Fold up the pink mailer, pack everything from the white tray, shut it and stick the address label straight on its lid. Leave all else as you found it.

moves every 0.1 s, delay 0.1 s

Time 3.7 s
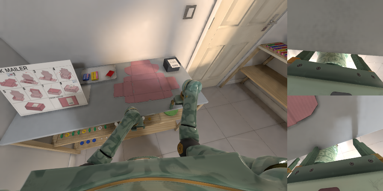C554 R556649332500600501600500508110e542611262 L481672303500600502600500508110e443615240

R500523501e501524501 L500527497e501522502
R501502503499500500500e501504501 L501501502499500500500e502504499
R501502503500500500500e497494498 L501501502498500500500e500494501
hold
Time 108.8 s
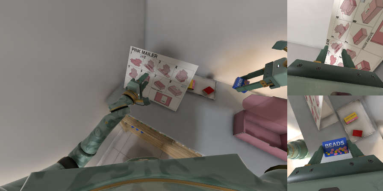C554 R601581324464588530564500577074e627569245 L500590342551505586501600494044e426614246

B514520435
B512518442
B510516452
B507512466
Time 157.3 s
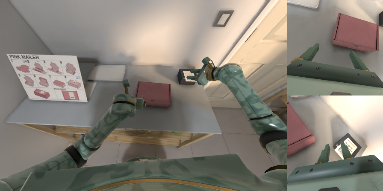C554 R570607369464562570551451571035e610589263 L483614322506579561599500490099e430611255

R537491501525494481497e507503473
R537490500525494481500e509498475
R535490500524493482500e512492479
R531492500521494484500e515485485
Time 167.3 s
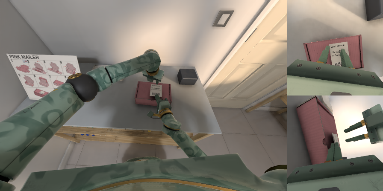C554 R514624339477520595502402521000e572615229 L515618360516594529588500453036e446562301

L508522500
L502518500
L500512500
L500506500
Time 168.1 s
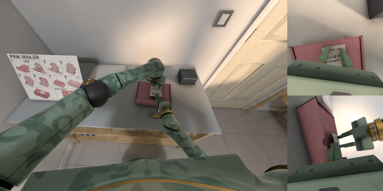C554 R514624339476520595502402521000e572615229 L519627361516594530588500453036e455565298

R500496499
R500496500
R499497494
R498498487
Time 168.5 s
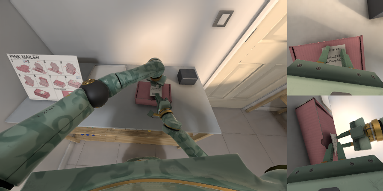C554 R514622338477520595502402521013e573615230 L519627361516594530588500453036e455565298

R498497483
R500495481500500500510 L500502499
R508492480 L499496494
R519488480501500500529 L498491487
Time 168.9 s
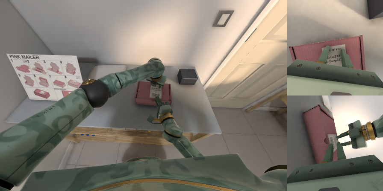C554 R514620330476520595502402521023e573614223 L518627360516594530588500453036e455565298

R532485484 L498493481
R541484490500500500518 L498501478e482503502
R545484493 L499508485
R542484494 L499509495
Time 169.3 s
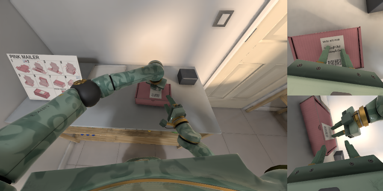C554 R529614324476520595502402521060e586608216 L518626353516594531588500453036e447567299

R526490496 L500506498
R509496499 L500502498
L499496492
L498491486
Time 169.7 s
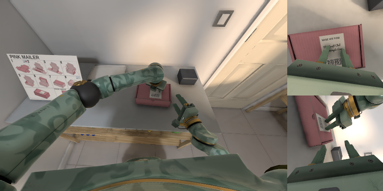C554 R539610323476520595502402521060e597601213 L517627351516594531588500453036e446567299

L497493480
R500500499 L498501477
L498508485
L499510494
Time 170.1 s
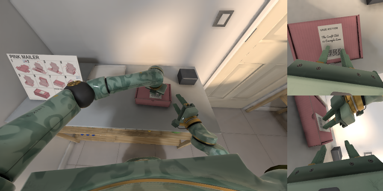C554 R539610323476520595502402521060e597601213 L517626343516594531588500453036e441568299

L500507499
L500501499500500500503
L499489498
L497475497499500500517
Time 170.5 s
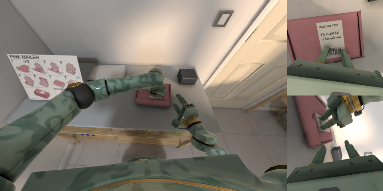C554 R539611323476520595502402521060e597601213 L516627342516594531588500453039e440570299

L491464494
L485459491500500500521
L481457491
L480460491
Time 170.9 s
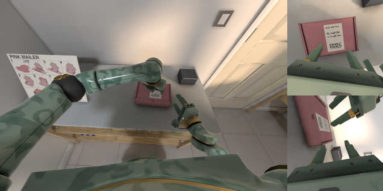C554 R539610323476520595502402521060e597601213 L511611339516594531588500453077e434563301

L488475494499500500500
L496492498
hold
hold
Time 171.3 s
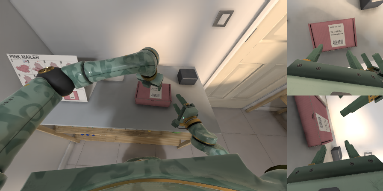C554 R539611323476520595502402521060e597601213 L507603337516594530588500453077e428557303

hold
hold
hold
hold
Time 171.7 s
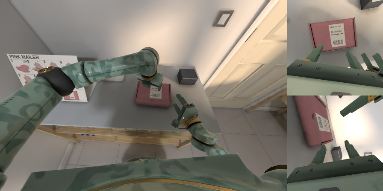C554 R539610323476520595502402521060e597601213 L507603337516594530588500453077e428557303

hold
hold
hold
hold
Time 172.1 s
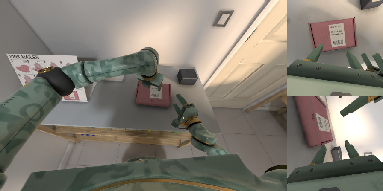C554 R539610323476520595502402521060e597601213 L507603337516594530588500453077e428557303

done
